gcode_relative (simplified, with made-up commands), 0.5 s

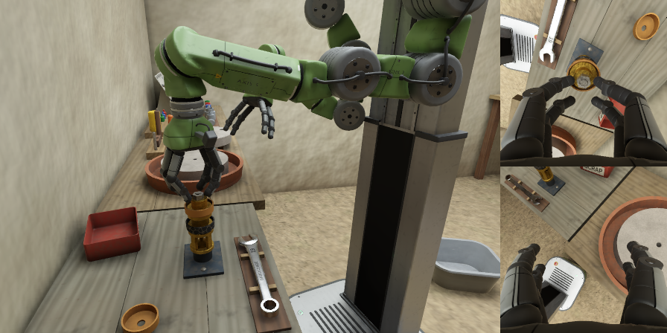R 328 -192 185, 46 35 -82, 50 -86 -9, 126, tips 18 -74 147, 18 74 147, -18 74 147, -18 -74 147. L 563 107 159, 0 0 -100, 98 22 0, 27, tips 18 22 147, 18 -21 147, -18 -21 147, -18 21 147. Base. Camera 670 680 425, -35 -87 -36, -93 37 -1

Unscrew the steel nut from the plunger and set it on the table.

T2 G91 G1 X-15.3 Y6.3 Z0.4 A0.1 B0.0 C-58.9 S27.4
